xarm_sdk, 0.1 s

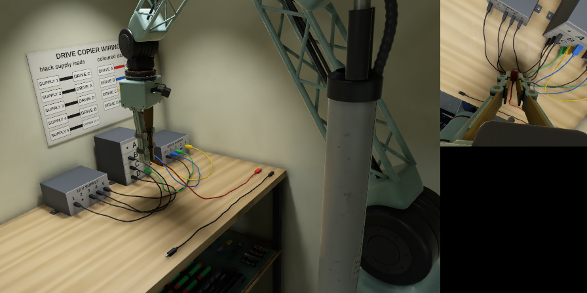R 755 210 174, 2 5 -100, 70 -72 -2, 16. Base. Camera -292 537 613, 81 -46 -37, -51 -86 -5
arm.set_servo_cartesian([754.7, 209.9, 174.4, -178.6, -3.0, 44.1])
arm.set_gripper_position(77)
base.move(0.0, 0.0, 0.0)

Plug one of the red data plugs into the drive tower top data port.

arm.set_servo_cartesian([813.7, 178.7, 172.4, -180.2, -3.8, 36.7])
arm.set_gripper_position(0)
